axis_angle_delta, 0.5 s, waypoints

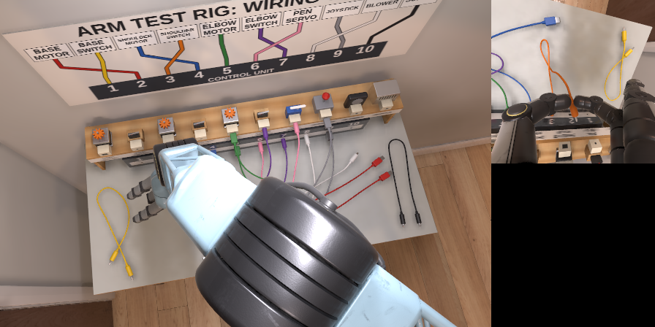R 620 442 157, 1 17 -99, 1 99 17, 3, tips 0 -15 158, 30 103 174, 0 11 160, -30 106 171. Base. Camera 362 338 1157, 28 -8 -96, -27 -96 0

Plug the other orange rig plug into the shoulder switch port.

position: 3.4 -8.4 0.3; rotation: 0.86 -0.08 -0.51 13.2; gripper: 0.0; thumb: 0.0 1.4 -0.8; index: 0.0 0.4 -0.3; middle: 0.0 -2.2 -1.4; ring: 0.0 0.0 0.0
base: 0.0 0.0 0.0
